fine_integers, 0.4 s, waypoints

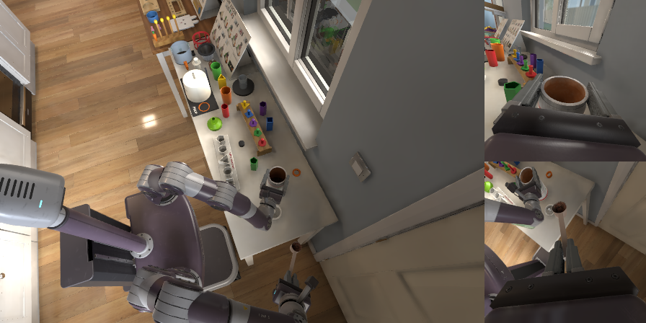R 415 -270 328, 27 48 -84, 73 -67 -14, 11. L 541 134 146, 61 79 -3, 79 -61 0, 83. Base. Camera 307 -255 1228, 9 42 -90, 95 -30 -5
41509,-26998,32830,-25093,-10373,-6396,1081,54090,13356,14556,-17043,-8385,-16462,8258,0,0,0

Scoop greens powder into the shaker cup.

38641,-21082,31090,-24967,-11451,-6155,6,53735,14485,17822,-17428,-8324,-16416,9367,5,8,1
